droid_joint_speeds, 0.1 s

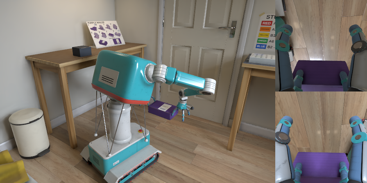R joints 74 61 -86 107 -118 54 110, 465 -228 357, 8 13 -99, -78 62 2, 126, tips 0 -73 123, 73 0 123, 0 70 125, -72 0 123. L joints 47 32 -49 107 -139 89 116, 425 113 353, 5 -14 -99, 62 78 -8, 126, tips 0 73 123, 73 0 123, 0 -69 125, -70 0 121. Torso joints 81. Base. Camera -742 -979 1133, 64 67 -38, 72 -69 0

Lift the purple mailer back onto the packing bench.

[0.04, 0.06, 0.04, 0.09, 0.05, 0.06, 0.01, 0.00, 0.000, 0.000, 0.000, 0.000, 0.000, 0.000, 0.000, 0.000, 0.000, 0.000, 0.000, 0.000, 0.03, 0.01, 0.03, 0.08, 0.04, 0.09, 0.04, 0.00, 0.000, 0.000, 0.000, 0.000, 0.000, 0.000, 0.000, 0.000, 0.000, -0.011, 0.000, -0.004, 0.000, 0.000, 0.000, 0.00]
